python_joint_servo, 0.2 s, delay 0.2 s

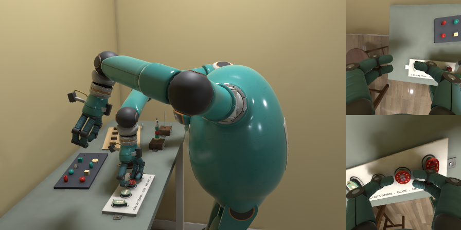R joints 101 -6 -80 66 -89 80 16, 314 233 26, -2 3 -100, -24 -97 -3, 35, tips 0 -27 130, 12 25 130, -12 25 131. L joints 96 105 -72 124 -85 85 -49, 388 399 233, 31 14 -94, 2 -99 -14, 40, tips 0 29 129, 12 -28 131, -12 -28 131. Torso joints 487. Base. Camera -1 1184 577, 16 -94 -30, -99 -17 -1
right.servo_j([1.763, -0.109, -1.399, 1.159, -1.550, 1.398, 0.283])
right.gripper.move(0.035)
right.move_thumb(0.000, -0.027, 0.130)
right.move_index(0.012, 0.025, 0.130)
right.move_middle(-0.012, 0.025, 0.131)
left.servo_j([1.670, 1.835, -1.252, 2.156, -1.481, 1.492, -0.861])
left.gripper.move(0.040)
left.move_thumb(0.000, 0.029, 0.129)
left.move_index(0.012, -0.028, 0.131)
left.move_middle(-0.012, -0.028, 0.131)
torso.move(0.487)
base.move(0.000, 0.000, 0.000)

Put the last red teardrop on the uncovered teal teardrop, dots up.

right.servo_j([1.830, -0.071, -1.338, 1.194, -1.506, 1.453, 0.288])
right.gripper.move(0.036)
